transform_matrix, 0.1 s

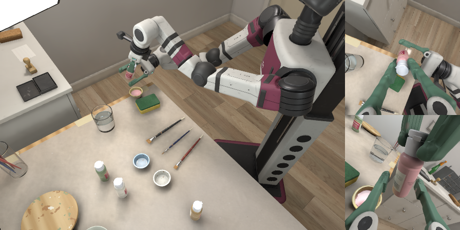R 667 -48 96, 71 69 -13, 67 -61 42, 60. L 629 -35 173, 37 -22 -90, -16 -97 17, 25. Camera 381 719 819, 7 -62 -78, -99 -12 1
right matrix: -0.218 0.672 0.708 0.667 0.386 -0.607 0.695 -0.048 0.897 0.424 -0.127 0.096; gripper: 0.060
left matrix: 0.917 -0.160 0.366 0.629 -0.083 -0.973 -0.217 -0.035 0.391 0.169 -0.905 0.173; gripper: 0.025

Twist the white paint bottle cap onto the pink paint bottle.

right matrix: -0.218 0.672 0.708 0.666 0.386 -0.607 0.695 -0.049 0.896 0.424 -0.127 0.096
left matrix: 0.917 -0.159 0.367 0.629 -0.082 -0.973 -0.218 -0.035 0.391 0.170 -0.904 0.173; gripper: 0.017
